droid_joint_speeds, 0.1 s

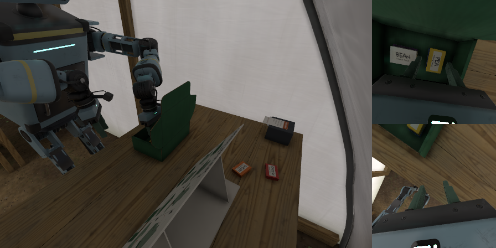R joints 119 36 -111 127 76 -65 55, 395 -104 146, 17 14 -98, 62 -79 0, 45. L joints 105 15 -106 84 74 -66 65, 550 39 73, 24 -4 -97, -17 -99 0, 61. Torso joints 463. Base. Camera 886 -494 544, -29 78 -56, 93 36 1

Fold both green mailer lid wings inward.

[0.14, 0.03, 0.12, -0.36, 0.45, 0.04, -0.93, 0.59, 0.36, 0.34, 0.13, 0.26, 0.32, -0.18, -0.67, 0.44, -0.002, 0.000, 0.000, 0.00]
